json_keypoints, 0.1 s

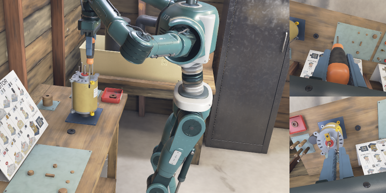R 432 49 425, 0 -1 -100, 0 100 -1, 7. L 382 299 452, 1 0 -100, 1 100 0, 29. Base. Camera 61 1607 921, 7 -90 -43, -99 -11 7
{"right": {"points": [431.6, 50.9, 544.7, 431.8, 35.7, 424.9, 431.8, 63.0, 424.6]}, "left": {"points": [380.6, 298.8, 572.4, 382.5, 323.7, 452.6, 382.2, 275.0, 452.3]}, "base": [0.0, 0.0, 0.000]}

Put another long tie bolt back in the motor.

{"right": {"points": [431.0, 50.8, 531.8, 431.1, 39.0, 412.0, 431.1, 59.4, 411.7]}, "left": {"points": [380.5, 298.8, 572.7, 382.4, 309.7, 452.8, 382.3, 289.0, 452.7]}, "base": [0.0, 0.1, 0.000]}
